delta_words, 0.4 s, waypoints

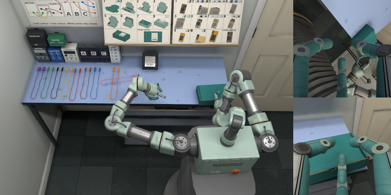R 475 1489 1059, 23 21 95, 81 49 -31, 30, tips 0 -23 147, 20 12 147, -20 12 147. L 71 1457 1033, 57 79 23, 4 -30 95, 40, tips 0 28 147, 24 -14 147, -24 -14 146. Base. Camera 2421, -1 82 57, 100 1 0

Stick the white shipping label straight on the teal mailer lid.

R left 2 tipaway 0 open 1t500500500i500500501m500500500 L left 2 tipaway 0 open 1t500500500i500500500m500500500 B510598542
